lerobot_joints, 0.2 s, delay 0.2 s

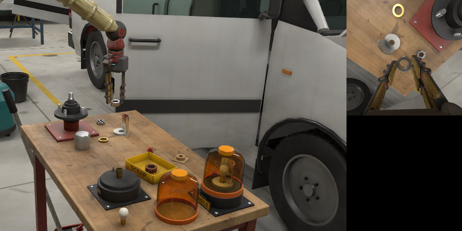R joints -23 30 25 69 0 55 -35, 670 273 127, 1 0 -100, -85 52 -1, 39. Torso joints 247. Camera 378 -1473 723, 28 89 -35, 96 -27 7
{"j1.pos": -23.1, "j2.pos": 30.2, "j3.pos": 24.5, "j4.pos": 69.3, "j5.pos": -0.3, "j6.pos": 54.8, "j7.pos": -35.1, "grip.pos": 30, "t1.pos": 246.9}

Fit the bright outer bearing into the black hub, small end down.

{"j1.pos": -25.2, "j2.pos": 15.8, "j3.pos": 27.4, "j4.pos": 82.5, "j5.pos": -0.2, "j6.pos": 53.9, "j7.pos": -33.0, "grip.pos": 22, "t1.pos": 246.9}
